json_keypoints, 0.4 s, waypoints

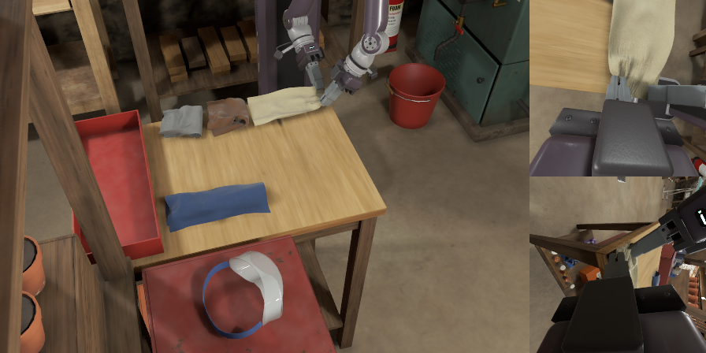R 407 -53 820, 81 12 -58, 57 10 82, 3. L 478 -54 820, -4 -57 -82, -100 0 5, 3. Base. Camera 1676 -502 1874, -66 14 -74, 24 97 -3
{"right": {"points": [310.3, -67.1, 889.7, 400.7, -54.3, 811.0, 413.6, -52.1, 829.4]}, "left": {"points": [482.7, 14.9, 918.3, 466.5, -54.0, 820.7, 489.0, -54.0, 819.6]}, "base": [0.0, 0.0, 0.000]}

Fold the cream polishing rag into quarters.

{"right": {"points": [308.8, -71.1, 895.6, 401.0, -57.6, 819.3, 412.4, -57.7, 835.7]}, "left": {"points": [479.9, 13.5, 925.0, 466.7, -56.4, 827.8, 486.5, -54.8, 826.0]}, "base": [0.1, -0.2, 0.000]}
